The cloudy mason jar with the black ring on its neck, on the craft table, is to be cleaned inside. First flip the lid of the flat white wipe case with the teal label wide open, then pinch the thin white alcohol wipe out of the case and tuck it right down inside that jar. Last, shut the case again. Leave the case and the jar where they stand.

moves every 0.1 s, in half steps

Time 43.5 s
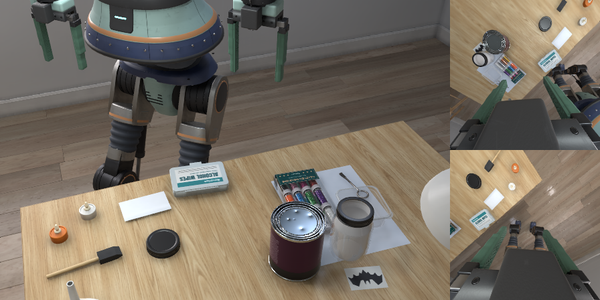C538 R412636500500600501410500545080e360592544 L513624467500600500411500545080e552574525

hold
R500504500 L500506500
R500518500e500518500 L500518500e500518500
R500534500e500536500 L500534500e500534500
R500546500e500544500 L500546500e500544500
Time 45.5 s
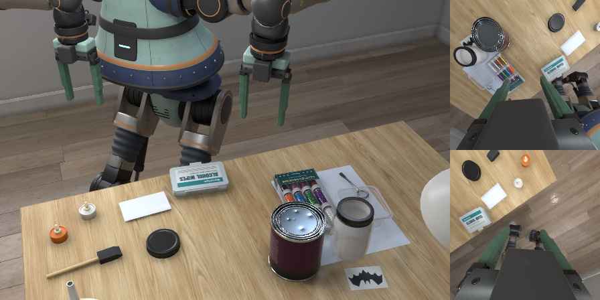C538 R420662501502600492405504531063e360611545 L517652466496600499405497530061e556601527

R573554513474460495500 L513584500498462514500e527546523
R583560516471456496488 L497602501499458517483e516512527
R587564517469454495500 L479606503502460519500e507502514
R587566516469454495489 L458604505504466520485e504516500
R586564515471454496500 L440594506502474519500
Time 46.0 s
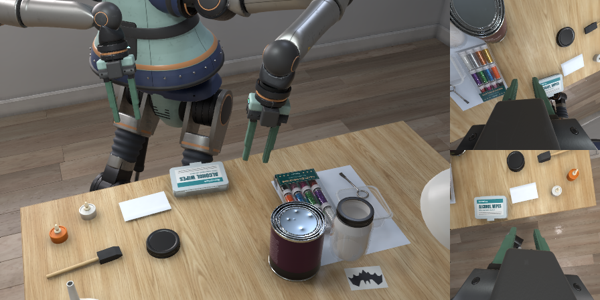C538 R442679505514594468401510488037e364620542 L512678466480598495402480496028e560608530

R587564517469452495489 L422586506503480517485
R587564517469454495500 L413572509502486514500
R587564517469454495489 L405562512502490514488
R585562517471454496500 L405552516500492513500
R577556515474458495496 L409542516500494509492
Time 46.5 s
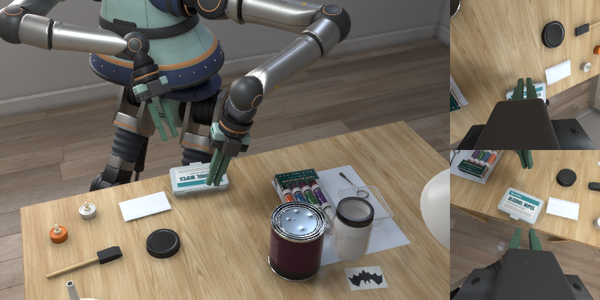C538 R466696510534582454416504445014e374630539 L488696470469595495407468484001e558625522

R559544511478468495500 L428530513499496506500
R539530507486478498500 L452518509
R521516503492488499500 L475510506499498502500
hold
hold
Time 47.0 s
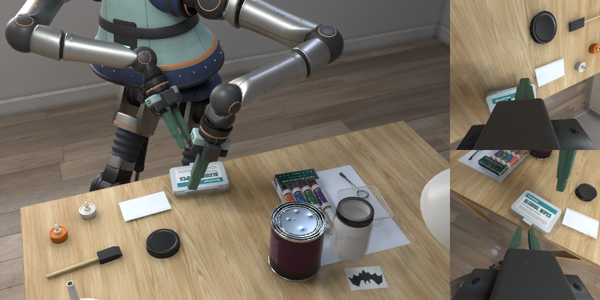C538 R473701511543576452425500433014e379636539 L479700471467594494408466483000e555636519

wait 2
L500500500
R499504497 L499504502
R498518495500504500500 L499518506
R498534490500510500500 L499534511
R499548488500512500500 L500544513
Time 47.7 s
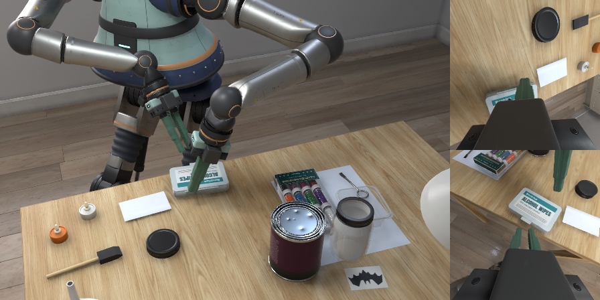C538 R473705510541577451423500436014e380639539 L479704473467594494408466483000e555637519

R498548486500514500500 L500542513
R500534487500514500500 L499530513
R503518484500514500500 L499518513
R504508482500514500500 L499510513500502500500
R504504482500514500500 L497502512
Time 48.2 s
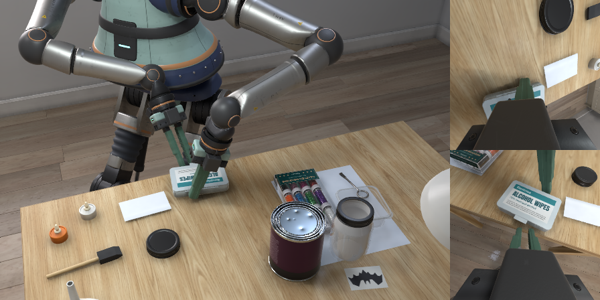C538 R473713506534577446415500447014e384645540 L479711476466594494408466483000e555638520

R503502484500512500500 L497500512
R504500486500510500500 L499500511
hold
hold
R501498492503512488500 L496502505
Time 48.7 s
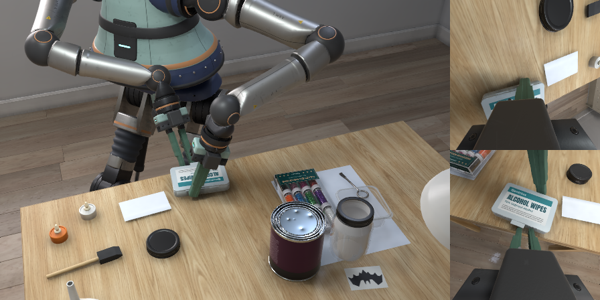C538 R474713504530577444412500453014e387646540 L479711477467594493407466483000e555637520

R502496490509522476500 L497502503
R502494490512520468500
R501494492513514466500
R500494491510512467500
R500494491510512467500e461536522
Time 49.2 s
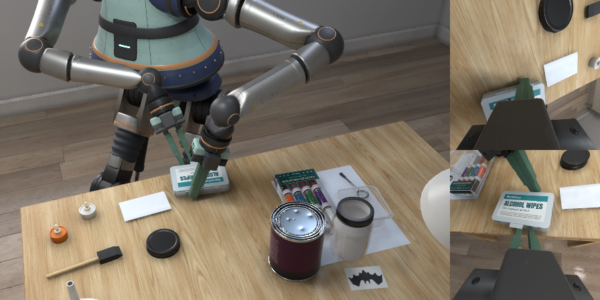C538 R474712503540574447409526467014e380653543 L479711477467594493407466483000e555637520

R500494491509514471500
R500494491506514476500
R500496491502510486500
hold
hold
